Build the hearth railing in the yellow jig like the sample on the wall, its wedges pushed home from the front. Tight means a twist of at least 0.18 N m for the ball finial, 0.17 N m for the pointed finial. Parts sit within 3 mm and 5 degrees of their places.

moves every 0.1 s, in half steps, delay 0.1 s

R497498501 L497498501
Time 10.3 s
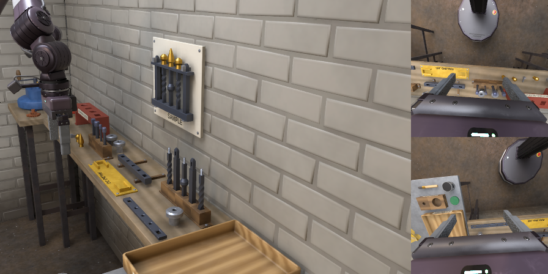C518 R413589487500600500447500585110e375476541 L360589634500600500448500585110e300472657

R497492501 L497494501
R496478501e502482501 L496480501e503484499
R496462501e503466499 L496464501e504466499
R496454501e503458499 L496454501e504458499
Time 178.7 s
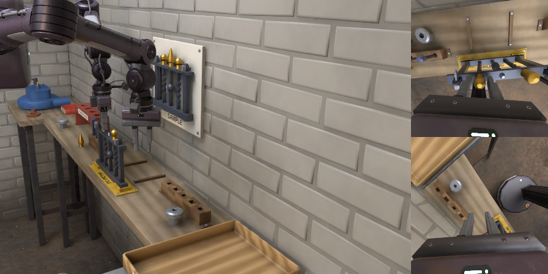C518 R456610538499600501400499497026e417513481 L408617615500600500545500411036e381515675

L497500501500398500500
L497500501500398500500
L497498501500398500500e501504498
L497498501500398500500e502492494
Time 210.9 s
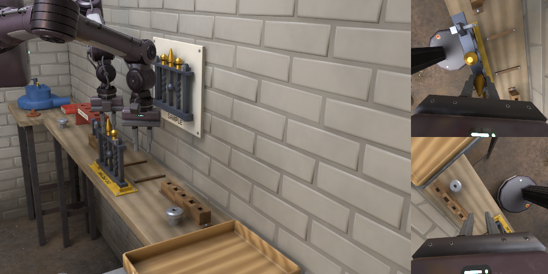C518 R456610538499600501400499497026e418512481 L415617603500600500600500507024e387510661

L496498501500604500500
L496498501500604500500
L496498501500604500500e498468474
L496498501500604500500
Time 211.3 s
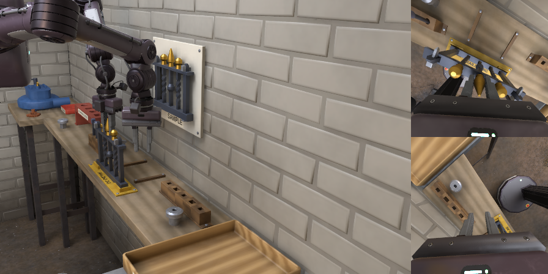C518 R456610538499600501400499497026e418512481 L415617603500600500574500433024e387503657

L497498501500604500500
L497498501500604500500e495470471
L495498503498604499500e496480480
L495498503498604499500e499494496
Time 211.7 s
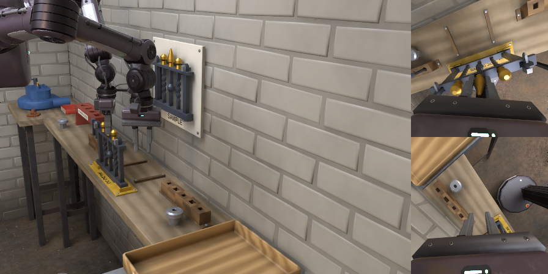C518 R456610538499600501400499497026e418512481 L415617603500600500504500400024e386496651

L497498501500604500500e502502501
L497498501500604500500e502504501
L497498501500604500500e499498496
L497498501498604499500e500502500
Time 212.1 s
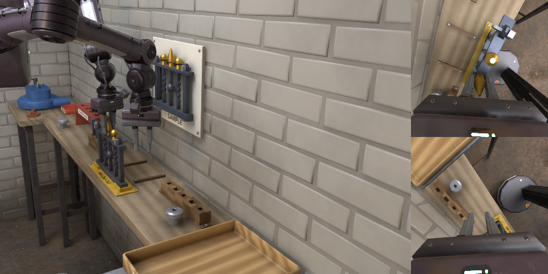C518 R456610538499600501400499497026e418512481 L415617603500600500431500428024e386495650

L496498501499604497500e501506504
L496500501501604498500e501500496
L497500501500604500500e501502496
L497500501500604500500e503508503
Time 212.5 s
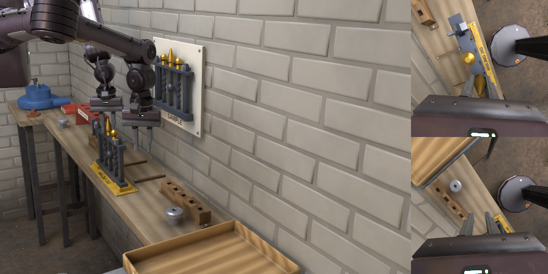C518 R456610538499600501400499497026e418512481 L415617603501600500400501499024e386494650

L497500501500606500500e501500496
L497500501500606500500
L497500501501596498512
L497498501501560498500
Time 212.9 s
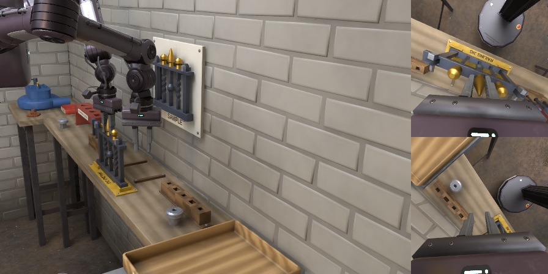C518 R456610538499600501400499497026e418512481 L415617603500600499430501571024e386493648

hold
hold
L497498501500500500500
hold
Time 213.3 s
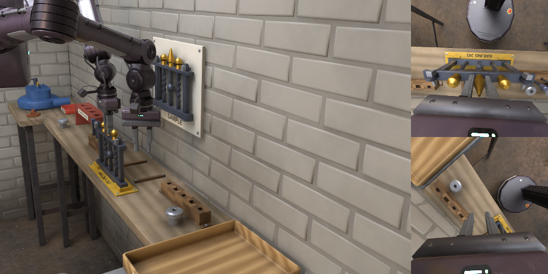C518 R456610538499600501400499497026e418512481 L415617603500600499451501587024e385491646

hold
hold
L496500501500492500500
L497500501500456500500
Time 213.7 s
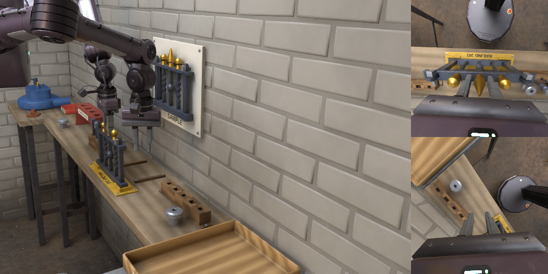C518 R456610538499600501400499497026e418512481 L415617603500600499451501587036e385491646

L497500501500418500500
L497498503500400500500
L497498501498398499500
L497500501498398499500
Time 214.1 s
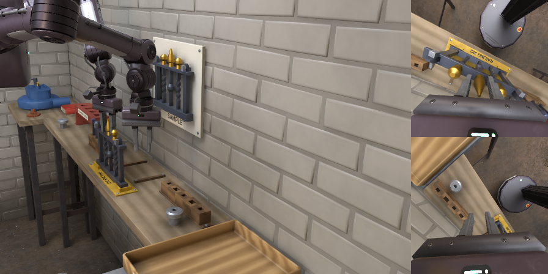C518 R456610538499600501400499497026e418512481 L415617603500600500414500551036e386495651

L497500501500398500500
L498498499500400500500
L498498499500400500500
L497500501500398500500
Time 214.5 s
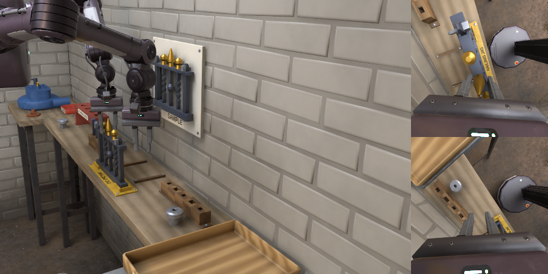C518 R456610538499600501400499497026e418512481 L415617603501600499403501476036e387503657

L495500503500398500500
L497498503500398500500e501530515
L497498501500398500500
L498498499500398500500
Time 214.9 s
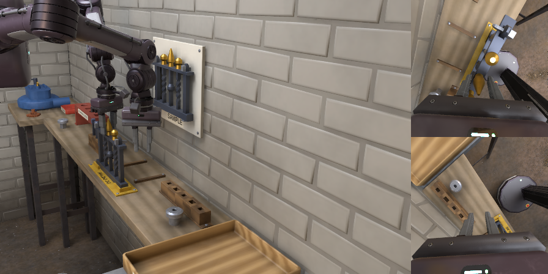C518 R456610538499600501400499497026e418512481 L415617603501600500448500414036e387510661

L496500501498398499500
L496500501500398500500e500526506
L497500501500398500500
L497498501500398500500e500518506
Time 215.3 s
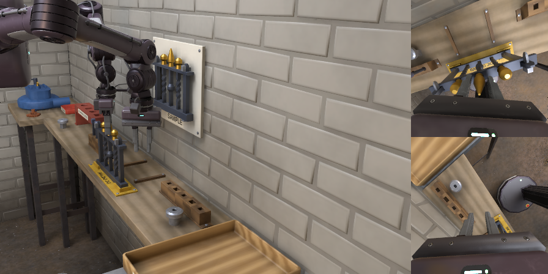C518 R456610538499600501400499497026e418513481 L415617603500600500524500403036e387517664

L497498501500398500500e501504496
L497500501500398500500e502504494
L496498501500398500500e502502494
L497498501498398499500e500500500
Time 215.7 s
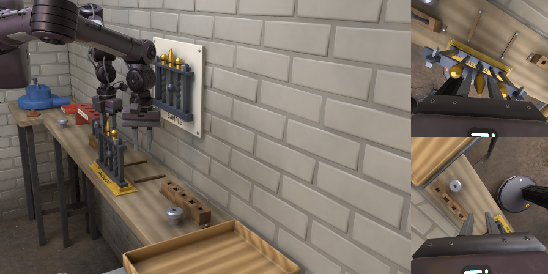C518 R456610538499600501400499497026e417513481 L415617603500600500586500449036e387519665

L497500501498398499500e501496498
L497498501500396500500
L497498501500398500500e501500496
L496500501500398500500e501502496
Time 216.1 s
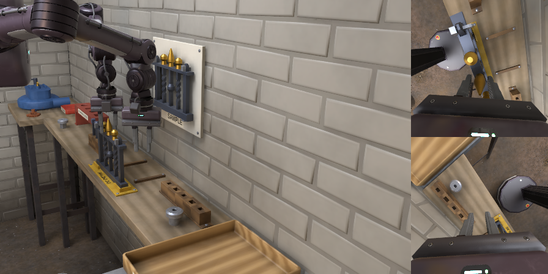C518 R456610538499600501400499497026e418512481 L415617603501600500597499524036e387519665

L496498499500398500500e502498494
L497498501498398499500e499502502
L497498501498398499500
L497500501499398502500e500528506
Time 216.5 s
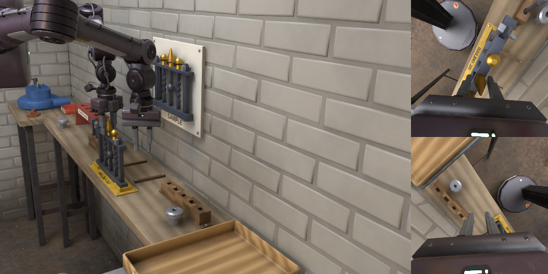C518 R456610538499600501400499497026e417513481 L415617603501600500551500586036e387519665

L497500503499404502500
L497498501500440500500
hold
hold
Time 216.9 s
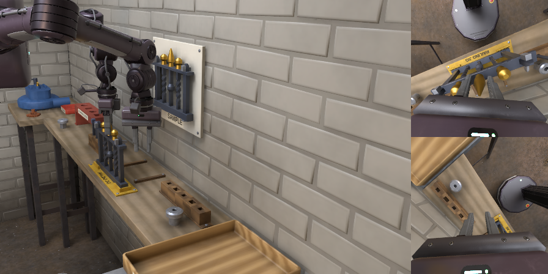C518 R456610538499600501400499497026e417513481 L415617603500600500489500599036e386524667

L496500501500500500480
hold
hold
hold
L497498501
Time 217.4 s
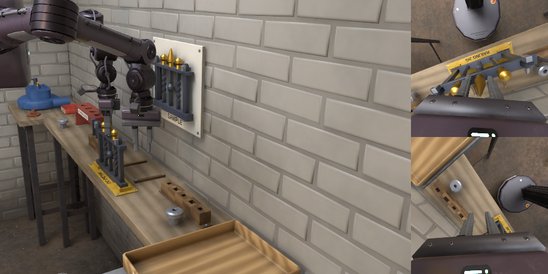C518 R456610538499600501400499497026e417513481 L415617603500600500488500599036e386524667

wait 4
L497498501498500499490
L496498499
hold
hold
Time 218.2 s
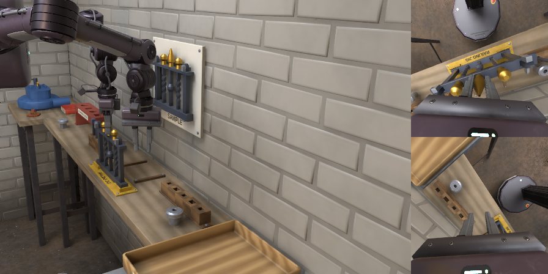C518 R456610538499600501400499497026e417513481 L415617603500600500488500599024e386524667

hold
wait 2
L496498499500544500500e504486495
L496498499500588500500
L498498499500602500500e504470489
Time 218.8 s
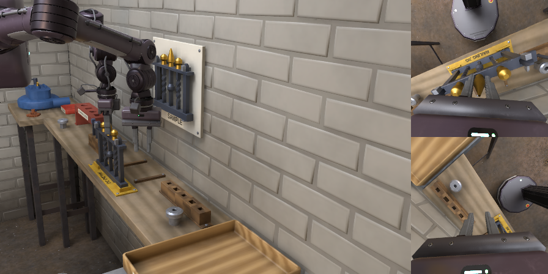C518 R456610538499600501400499497026e417513481 L415617603500600500501500600024e386523666

L498498499500602500500
L498498499500602500500
L496498499500602500500e503466486
L496498499498602499500
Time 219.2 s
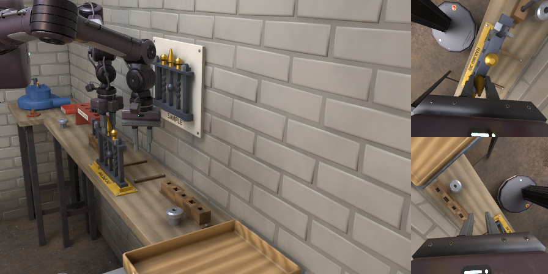C518 R456610538499600501400499497026e417513481 L415617603500600500571500571024e387517664

L496498499498602499500
L496498499500602500500
L498498499500602500500e502468482
L498498499500600500500
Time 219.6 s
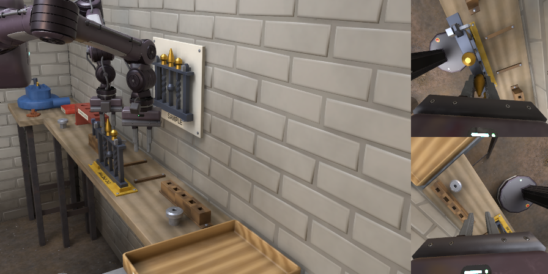C518 R456610538499600501400499497026e417513481 L415617603500600500600500500024e387510661

L497498501500600500500
L496498501501602498500e498466476
L496498501499602497500
L497498501498600499500
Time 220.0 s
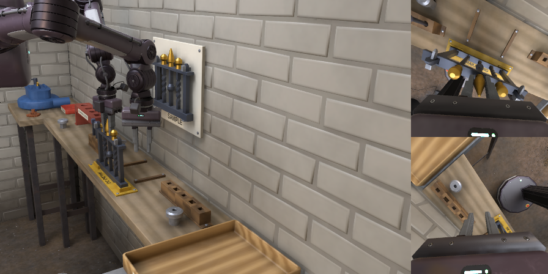C518 R456610538499600501400499497026e418512481 L415617603500600500571500430024e387503656

L497498501500602500500
L497498501499602497500e495468471
L496498501499600497500e496478480
L496498501501600498500e499492491
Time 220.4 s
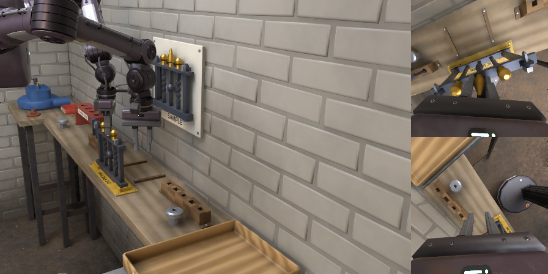C518 R456610538499600501400499497026e418512481 L415617603500600500501500400024e387496651

L497498501500602500500e502504501
L497498503500602500500e503506505
L497498503500602500500e500500500
L497498503500600500500e500502500
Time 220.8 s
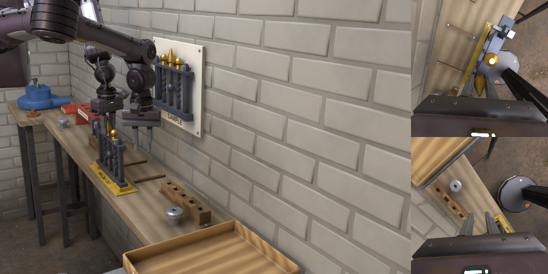C518 R456610538499600501400499497026e418512481 L415617603501600500431501428024e386495650

L497498501500600500500e501500498
L497498501501602498500e501498496
L497498501499602497500e500500500
L497498501498602499500e500502500
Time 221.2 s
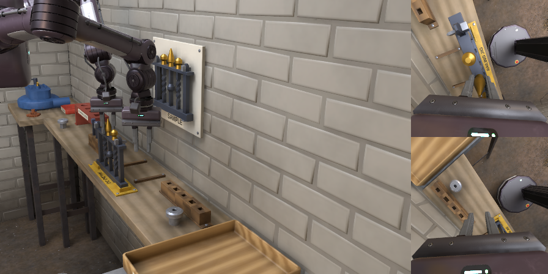C518 R456610538499600501400499497026e418512481 L415617603500600500400500497024e386495649

L497498501500602500500e502504501
L497498501501602498500
L497498501501594498512
L497498501501558498500
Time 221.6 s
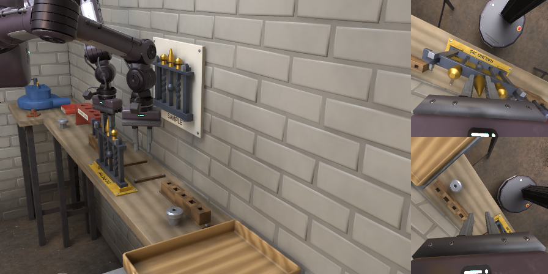C518 R456610538499600501400499497026e418512481 L415617603500600499427500568024e386494649

hold
hold
L497498501500500500500
hold
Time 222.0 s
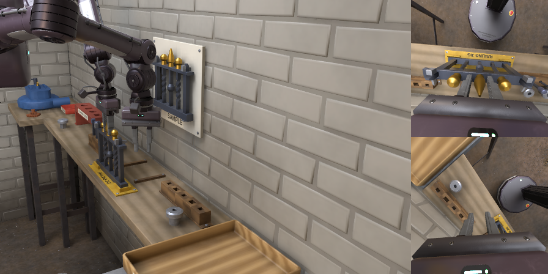C518 R456610538499600501400499497026e418512481 L415617603501600500447501585036e386492646

L496498501500494500500
L496498501498458499500
L497500501498420499500
L497500501500404500500
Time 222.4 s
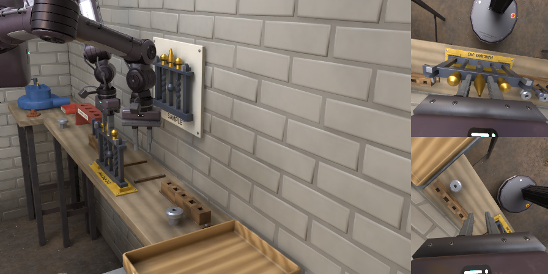C518 R456610538499600501400499497026e418512481 L415617603500600499436501577036e386493648

L497498501500402500500
L499498502500402500500
L497500501500402500500
L497500501500402500500
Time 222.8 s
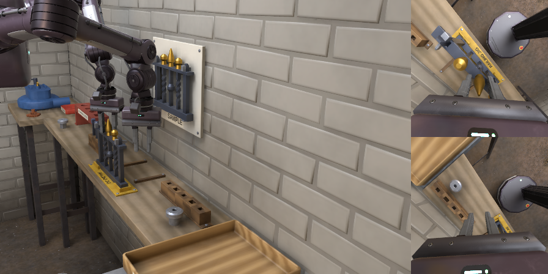C518 R456610538499600501400499497026e418512481 L415617603500600500401501513036e387500654

L497498501500400500500
L497498501498400499500
L496500501498402499500
L497500501500402500500e502524507
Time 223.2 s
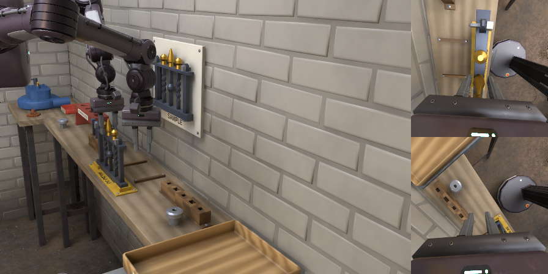C518 R456610538499600501400499497026e418512481 L415617603501600499419500441036e387507660

L497498501500402500500
L498498499500402500500
L497500501500402500500
L497500503500402500500
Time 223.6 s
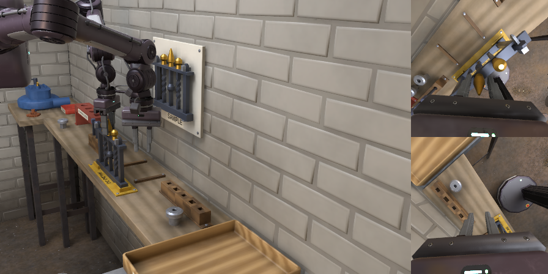C518 R456610538499600501400499497026e417513481 L415617603501600500482500402036e387513663

L497498503500402500500
L497498501500402500500e501518504
L496498501500402500500e502504494
L498500499500402500500e501506496
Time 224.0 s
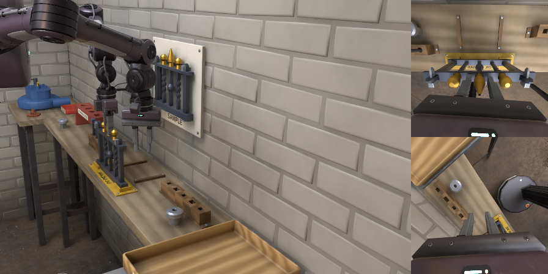C518 R456610538499600501400499497026e418512481 L415617603501600500554500416036e387519665

L496500499500408500500e502500494
L497498501500442500500e503488492
hold
hold
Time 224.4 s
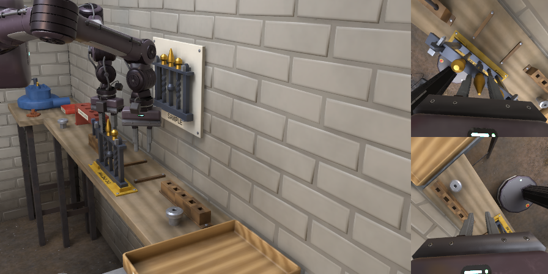C518 R456610538499600501400500497026e417513481 L415617603500600500593500464036e387518664

L497498501498500499480
hold
hold
hold
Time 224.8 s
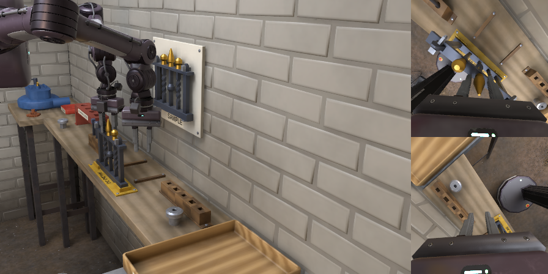C518 R456610538499600501400499497026e418512481 L416617603501600500594499465036e387518665

hold
hold
hold
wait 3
L496498501500544500500
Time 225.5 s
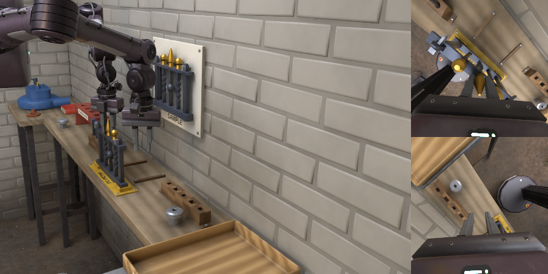C518 R456610538499600501400499497026e418512481 L415617603501600500594499465024e387518665

L496498501502590501500
L497498501502602501500
L497498501500602500500e502464482
L497498501501604498500
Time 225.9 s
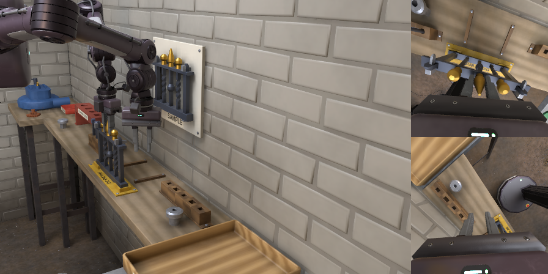C518 R456610538499600501400499497026e418512481 L415617603500600500563500422024e387514663

L497498501501604498500
L497498501501604498500
L497498501501604498500
L497498501501604498500
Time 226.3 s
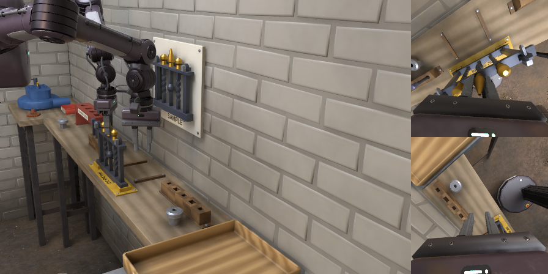C518 R456610538499600501400499497026e418512481 L415617603500600500488500401024e387507659

L497498501500602500500e499466472
L497498501500598500500
L498498499501596498500
L498498499501588498500
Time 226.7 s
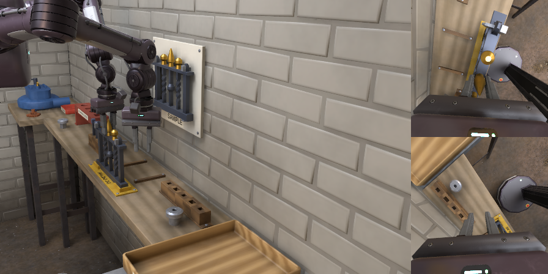C518 R456610538499600501400499497026e418512481 L415617603500600499422500438024e387499654

L497498501501578498500
L497498501500576500500e499492489
L497498501500576500500
L497498501501574498500e501502498
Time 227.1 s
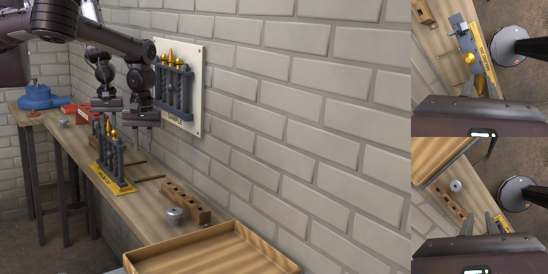C518 R456610538499600501400499497026e418512481 L415617603500600499400500495025e386495650

L497498501501574498500e502504501
L497498501501576498500e501500496
L497498501501576498500e501500496
L497498501501574498500
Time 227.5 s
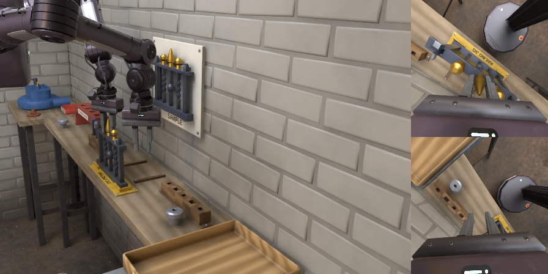C518 R456610538499600501400499497026e418512481 L415617603500600499413500550025e386495650

L497498501501570498500
L497498501500544500500
L497498501498516499500
hold
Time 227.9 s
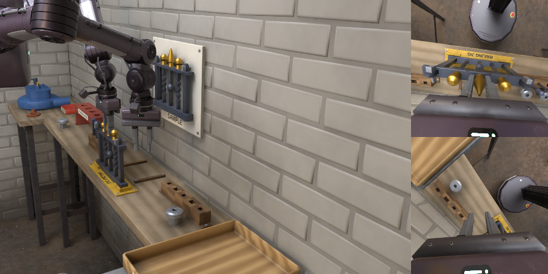C518 R456610538499600501400499497026e418512481 L415617603500600500445500583025e386493647

hold
L497498501500500500511
hold
hold
hold
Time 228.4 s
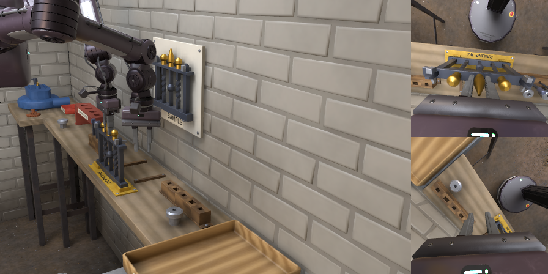C518 R456610538499600501400499497026e418512481 L415617603500600499446501584029e386493647

hold
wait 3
L487496496
L475490487
L457482477
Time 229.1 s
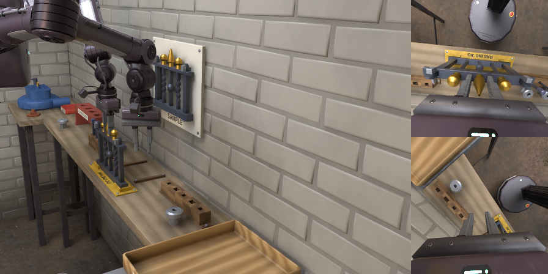C518 R456610538499600501400499497026e418512481 L415617603500600499446501584035e386492647

L441478467
L432474462
L434474463
L452482473
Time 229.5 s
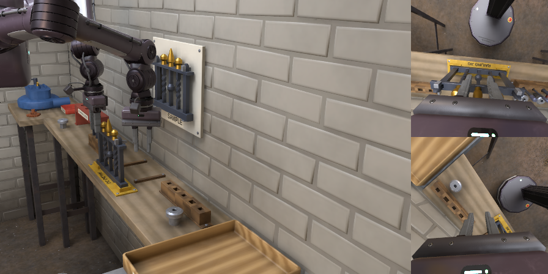C518 R456610538499600501400499497026e418512481 L403613595500600499446501584035e384489646

L469490485
L485494495
hold
hold
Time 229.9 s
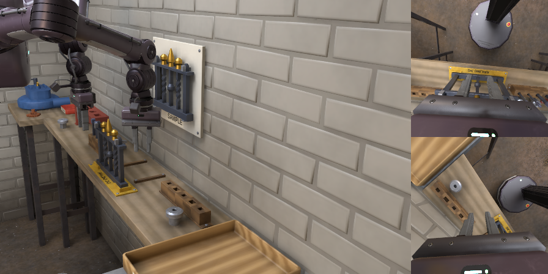C518 R456610538499600501400499497026e418512481 L396610591500600500446501584035e384488644

hold
hold
hold
hold
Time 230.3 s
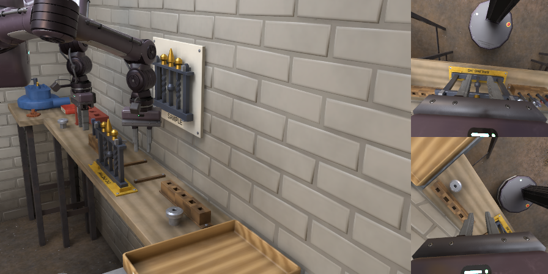C518 R456610538499600501400499497026e418512481 L396610591500600499446501584035e384488644

hold
hold
hold
hold
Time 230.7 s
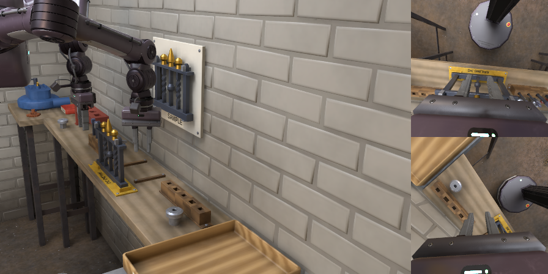C518 R456610538499600501400499497026e418512481 L396610591500600499446501584035e384488644

done
